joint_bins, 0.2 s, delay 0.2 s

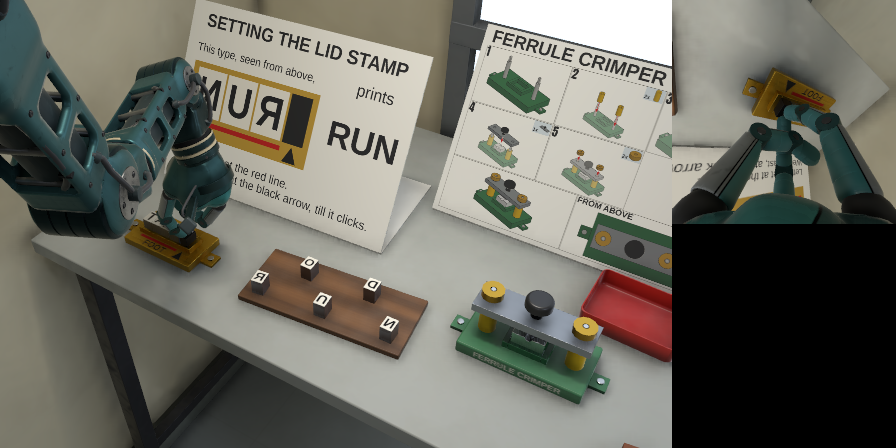R joints -28 18 71 -19 -98 -66, 432 195 53, -2 33 -95, -4 94 33, 15, tips 0 30 107, 8 5 153, -8 4 153. Torso joints 814. Camera -122 -456 779, 62 43 -66, 56 -83 -1

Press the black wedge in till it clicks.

128 130 120 128 133 130 22 128 128 128 127 127 127 128 127 126 128
